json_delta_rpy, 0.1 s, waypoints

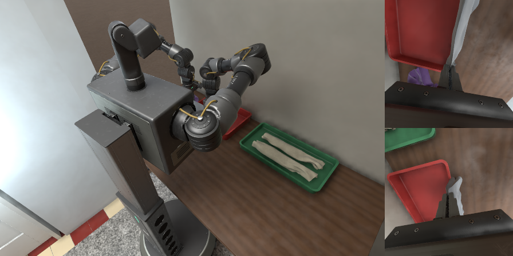R 468 -24 1010, 9 -2 -100, -99 14 -9, 4. L 495 165 1010, 9 -1 -100, -99 14 -9, 4. Base. Camera -274 -543 1755, 53 50 -68, 62 -78 -9

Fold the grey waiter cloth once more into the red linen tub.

{"right": {"position": {"x": 39.8, "y": -5.9, "z": -21.0}, "rotation": {"roll": -0.1, "pitch": 0.3, "yaw": 0.0}, "grip": 0.05}, "left": {"position": {"x": 39.9, "y": -5.9, "z": -21.0}, "rotation": {"roll": -0.1, "pitch": 0.4, "yaw": -0.1}, "grip": 0.00}, "base": {"forward": 0.2, "left": 0.0, "turn_left": 0.0}}
